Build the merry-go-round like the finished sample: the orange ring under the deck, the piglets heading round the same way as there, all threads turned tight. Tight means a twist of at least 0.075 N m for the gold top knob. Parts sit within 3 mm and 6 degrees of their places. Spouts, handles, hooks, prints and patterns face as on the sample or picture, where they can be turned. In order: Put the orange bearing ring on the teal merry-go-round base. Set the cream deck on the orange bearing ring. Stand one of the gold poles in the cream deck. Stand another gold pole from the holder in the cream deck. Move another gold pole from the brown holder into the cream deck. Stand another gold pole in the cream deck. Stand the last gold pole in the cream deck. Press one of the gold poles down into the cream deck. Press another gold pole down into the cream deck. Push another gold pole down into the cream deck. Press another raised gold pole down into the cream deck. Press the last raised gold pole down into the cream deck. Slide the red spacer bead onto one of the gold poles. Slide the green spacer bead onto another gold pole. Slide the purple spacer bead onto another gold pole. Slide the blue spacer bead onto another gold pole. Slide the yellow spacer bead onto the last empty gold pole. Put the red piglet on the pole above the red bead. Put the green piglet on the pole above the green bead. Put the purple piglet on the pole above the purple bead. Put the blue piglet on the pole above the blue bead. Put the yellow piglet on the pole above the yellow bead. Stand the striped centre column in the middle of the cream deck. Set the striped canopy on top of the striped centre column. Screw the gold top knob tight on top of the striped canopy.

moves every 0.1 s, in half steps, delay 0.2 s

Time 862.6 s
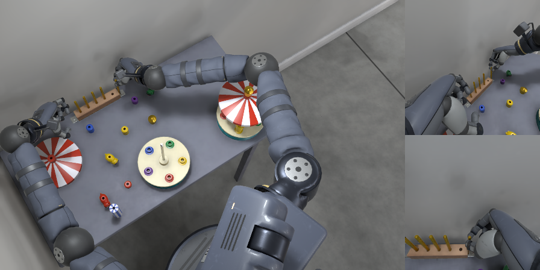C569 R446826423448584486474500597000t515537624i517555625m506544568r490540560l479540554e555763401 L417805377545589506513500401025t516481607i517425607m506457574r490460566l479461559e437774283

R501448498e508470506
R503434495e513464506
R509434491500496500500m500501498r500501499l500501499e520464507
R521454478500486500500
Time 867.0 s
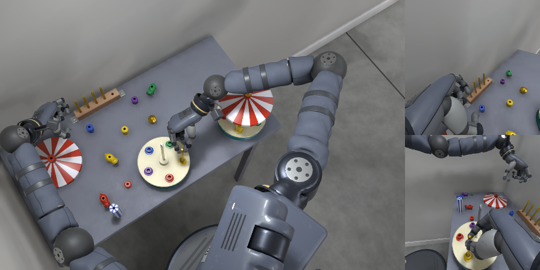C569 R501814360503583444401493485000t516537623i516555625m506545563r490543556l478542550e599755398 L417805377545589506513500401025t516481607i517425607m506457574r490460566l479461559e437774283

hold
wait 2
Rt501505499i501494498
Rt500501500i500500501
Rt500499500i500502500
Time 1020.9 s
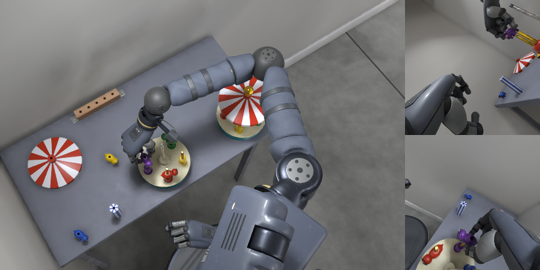C569 R473809351517598486416507446010t515528624i515562625m507545563r490543556l478542551e558757402 L495819296421560485562575476025t516481607i517425607m506457574r490460566l479461559e526827221

R500504500
hold
hold
R500518500
R500538500
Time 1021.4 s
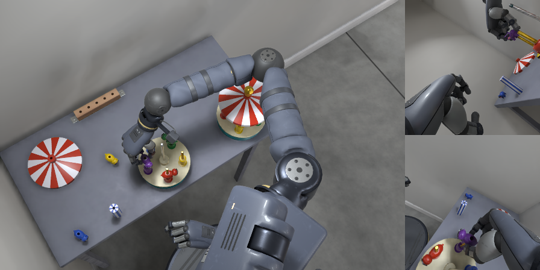C569 R473811351517597485416506446010t515528624i515562625m507545563r490543556l478542551e558759402 L495819296421560485562575476025t516481607i517425607m506457574r490460566l479461559e526827221

R498554499
R498558499
R500550500
R500534500t502513497i502489497
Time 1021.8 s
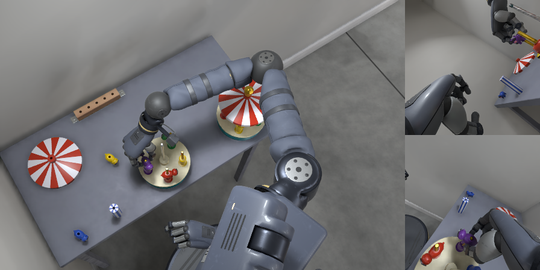C569 R473816351517597485416506446010t515528624i515562625m507545563r490543556l478542551e558762402 L495819296421560485562575476025t516481607i517425607m506457574r490460566l479461559e526827221

R500518500t501504499i501496499
Rt500499500i500501500
Rt500498500i500502500
Rt500497500i500503500
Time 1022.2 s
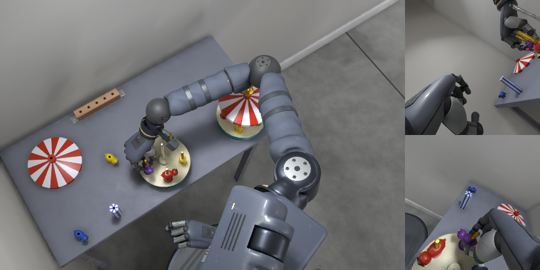C569 R473826351517597485416506446011t515528624i515563625m507545563r490543556l478542551e557766401 L495819296421560485562575476025t516481607i517425607m506457574r490460566l479461559e526827221

Rt500496500i500504500
Rt500494500i500507500m500499505r500498504l500498504
Rt500497500m500498507l500499503
Rm500499508r500498507l501498506
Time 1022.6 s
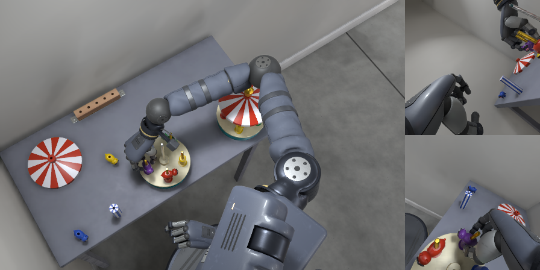C569 R473826351517597485416506446016t515525624i515566625m507545563r490543556l478542551e557766401 L495819296421560485562575476025t516481607i517425607m506457574r490460566l479461559e526827221

Rm499500506r500500504
Rm499500504r500500503l500500503
Rr500500502l500500502
Rm500500502r500500502l501499502
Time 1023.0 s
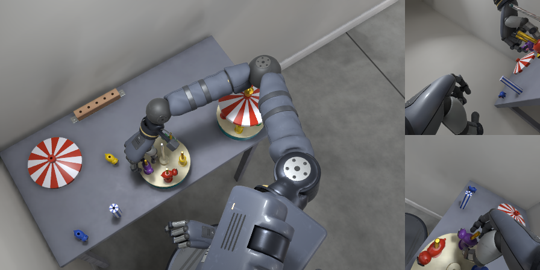C569 R473826351517597485416506446021t515521624i515572625m507543571r490541562l478540556e557766401 L495819296421560485562575476025t516481607i517425607m506457574r490460566l479461559e526827221

Rr500500502l501499502
Rr500500502
R500496500l500500501
R499480502r500499501e500486503
R495462504e499476504
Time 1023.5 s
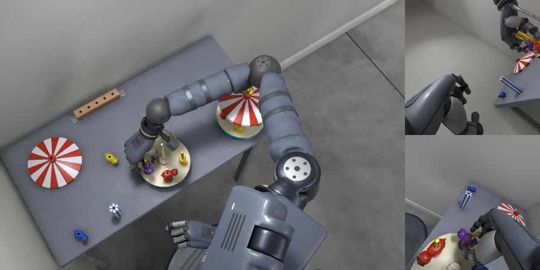C569 R473826351517597485416506446021t515522624i516572625m506543574r490541565l479539559e557766401 L495819296421560485562575476025t516481607i517425607m506457574r490460566l479461559e526827221

R483454517500496500500
R467458526499490502500
R453476504499486502500
R446496469499486502500
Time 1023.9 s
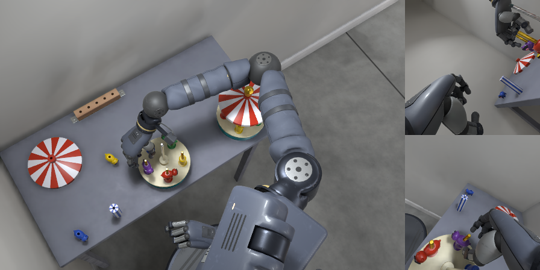C569 R472819353517597485417506445021t515522624i516572625m506543574r490540566l479539560e557762401 L495819296421560485562575476025t516481607i517425607m506457574r490460566l479461559e526827221

R445510446499486502500
R444516436499488502500e426508473
R442520430500488503500
R440524426500486503500
